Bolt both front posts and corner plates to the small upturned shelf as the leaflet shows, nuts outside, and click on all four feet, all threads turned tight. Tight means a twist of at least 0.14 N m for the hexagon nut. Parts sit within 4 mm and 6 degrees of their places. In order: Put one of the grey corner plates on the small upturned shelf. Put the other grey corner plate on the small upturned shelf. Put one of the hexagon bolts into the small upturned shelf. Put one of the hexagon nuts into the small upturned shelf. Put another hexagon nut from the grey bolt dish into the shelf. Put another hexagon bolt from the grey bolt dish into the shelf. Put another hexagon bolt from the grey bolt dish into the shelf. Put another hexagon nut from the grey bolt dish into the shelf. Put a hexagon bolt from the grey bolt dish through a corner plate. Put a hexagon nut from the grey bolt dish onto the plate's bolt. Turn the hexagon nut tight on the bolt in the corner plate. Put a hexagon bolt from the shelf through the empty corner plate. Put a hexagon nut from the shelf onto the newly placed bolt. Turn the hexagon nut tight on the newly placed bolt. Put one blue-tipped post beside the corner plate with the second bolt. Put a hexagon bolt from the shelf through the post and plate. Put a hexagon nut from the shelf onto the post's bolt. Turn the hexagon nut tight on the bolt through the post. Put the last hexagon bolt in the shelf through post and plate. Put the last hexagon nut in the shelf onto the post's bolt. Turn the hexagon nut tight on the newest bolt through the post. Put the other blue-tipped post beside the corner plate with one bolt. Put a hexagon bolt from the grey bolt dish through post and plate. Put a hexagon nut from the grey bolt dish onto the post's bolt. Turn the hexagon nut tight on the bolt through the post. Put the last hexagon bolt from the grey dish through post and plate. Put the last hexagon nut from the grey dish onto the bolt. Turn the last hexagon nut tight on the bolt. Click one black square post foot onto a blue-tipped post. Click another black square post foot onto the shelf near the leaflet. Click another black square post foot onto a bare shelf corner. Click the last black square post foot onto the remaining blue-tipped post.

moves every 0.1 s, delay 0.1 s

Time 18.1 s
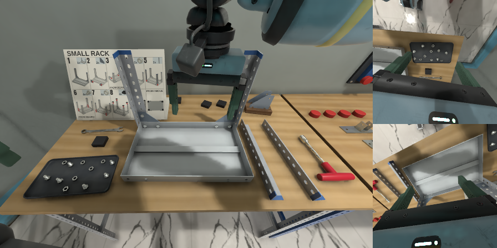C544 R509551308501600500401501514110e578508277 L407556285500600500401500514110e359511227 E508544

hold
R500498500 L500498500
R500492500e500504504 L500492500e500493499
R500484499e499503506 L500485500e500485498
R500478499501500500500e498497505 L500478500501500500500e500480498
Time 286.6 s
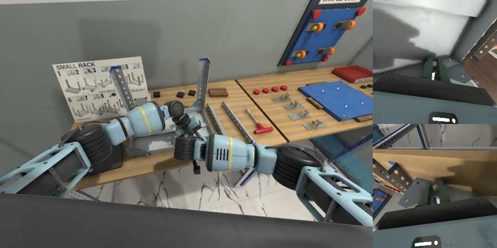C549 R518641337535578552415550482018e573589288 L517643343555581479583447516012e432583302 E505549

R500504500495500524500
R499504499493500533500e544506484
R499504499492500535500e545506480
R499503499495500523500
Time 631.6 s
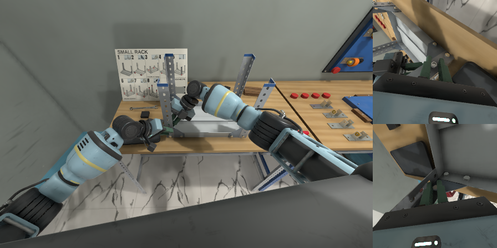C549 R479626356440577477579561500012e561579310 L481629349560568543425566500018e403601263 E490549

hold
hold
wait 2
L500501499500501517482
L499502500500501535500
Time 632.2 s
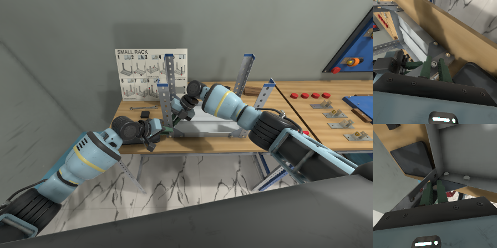C549 R478626356440577477579562500012e561579310 L481629349560567543426567500018e403601263 E490549

L498501501500500547500
L497502501500500553500
L497500501501500551500
L497499501501500543500
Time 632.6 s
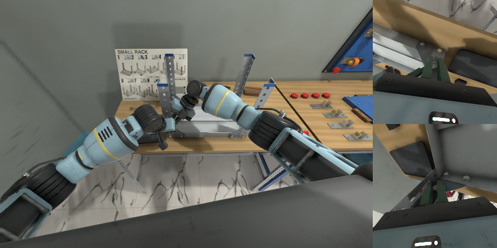C549 R479626356441577477579561500012e561579310 L480630349510590543401510501013e415591278 E490549

L498499500500500526500
L500499500500501507510
L501500500500501484506e480504493
L502501500500501466500
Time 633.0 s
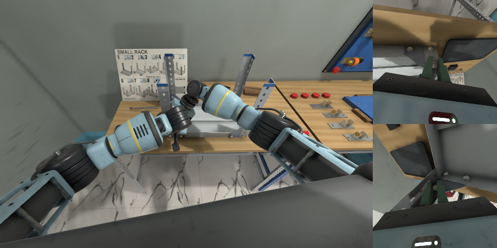C549 R478626356440577477579562500012e561579310 L479629349473586544405470500021e427585285 E490549

L503501500500500453500
L504500499500500447500
L503498500500500449500e461530458
L501497501501500456500
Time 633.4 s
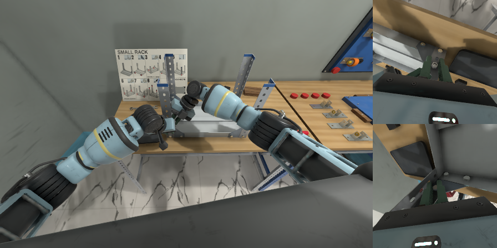C549 R478626356440577477579562500012e561579310 L481630349528586543405531501019e410595273 E490549

L500497501501500473500
L500498501501500493482
L500501500500500515500
L500503499500500533500
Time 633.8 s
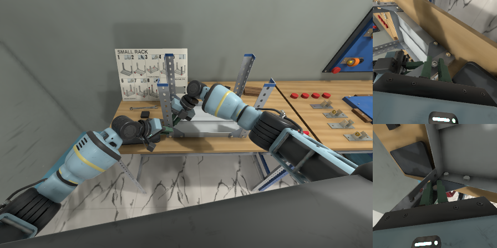C549 R479626356440577477579561500012e562579310 L481629349560568543425566501014e403601264 E490549

L499504500500500547500
L498503500499500554500
L497501500500500551500
L497500500500500543500e547474528
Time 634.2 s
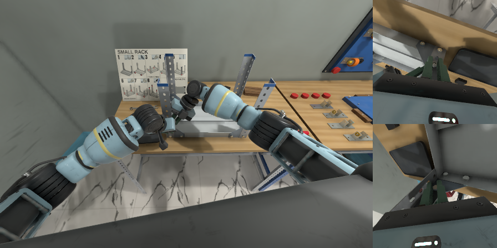C549 R479626356441577477579561500012e561579310 L480630349509590544400510501012e415590279 E490549

L498500500500501526500
L499500500500501507510
R498500499 L501501499500501484506
L502501500500500466500
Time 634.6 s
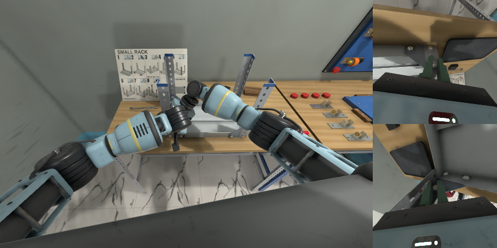C549 R478626356440577477579561500012e561579310 L479629349474586544405470501016e427584286 E490549

L502501500500500454500
L503499500500500447500e452530459
L503498500500500449500
L502497500501500457500
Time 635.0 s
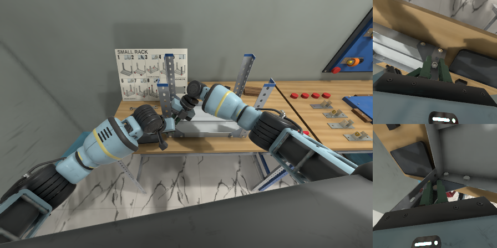C549 R479626356440577477579562500012e562579310 L481630349529585543405532501018e409594273 E490549

L501498500501500474500
L500499500500500493482
L500501500500500515500
L500503500500500534500
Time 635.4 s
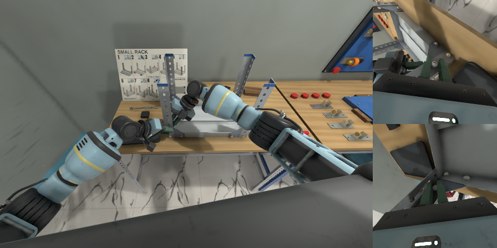C549 R479626356440577477579561500012e562579310 L481629349560567543425566501018e403601264 E490549

L499503500500500547500
L498502500500500553500
L497502500500500551500e549468539
L497500500500501544500
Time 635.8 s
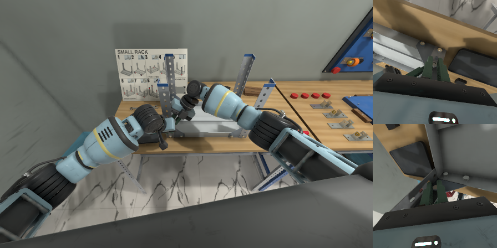C549 R479626356441577477579561500012e561579310 L480630349510589544401510501012e414591278 E490549

L498499500500501526500
L499500500500500507510
L501501500500501485506
L502501500500501467500
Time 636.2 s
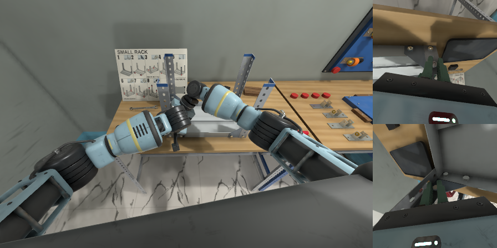C549 R478626356440577477579561500012e561579310 L479629350474586544404471500015e427584286 E490549

L502500500500500453500e449526468
L504499500500500447500
L503498500500500449500
L502497500501500457500
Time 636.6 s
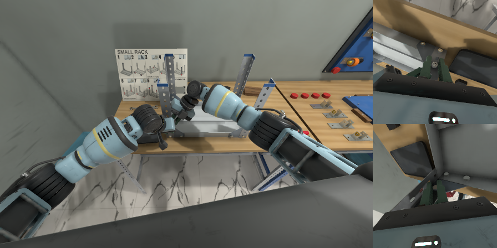C549 R479626356440577477579562500012e562579310 L481630349529586543405532501019e409594274 E490549

L500497501501499474500
L500499500500500493482
L500501500500501516500
L500503499500501534500
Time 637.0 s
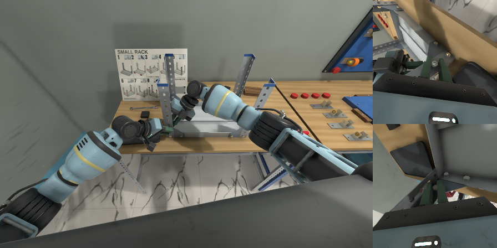C549 R479626356440577477579561500012e561579310 L481629349560567543425566501016e403601264 E490549

L499503500500500547500
L498503500500500553500e542466545
L497502500500500551500
L497501500500500543500
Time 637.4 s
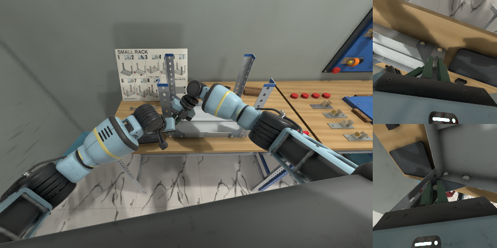C549 R479626356441577477579561500012e561579310 L480630349510590543401510501012e414590279 E490549

L498500500500500526500
L499500500500501507510
L501501500500501485506
L502501500500500467500e461516481
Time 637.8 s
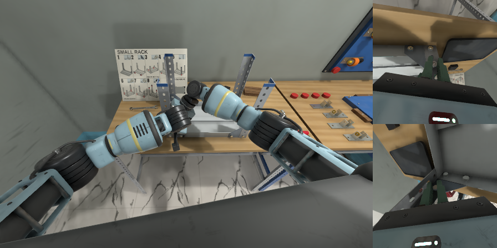C549 R478626356440577477579561500012e561579310 L479629349474586544404471501018e427584286 E490549

L502501500500500454500
L503499499500500447500
L503498499500500449500
L502497501501500457500e475524464
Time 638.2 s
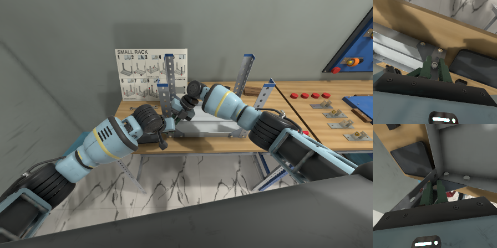C549 R478626356440577477579562500012e561579310 L481630349529586543405532501018e409594273 E490549

L501498501501500474500
L499499501501500493482
L500501500500500515500
L500503499499500534500
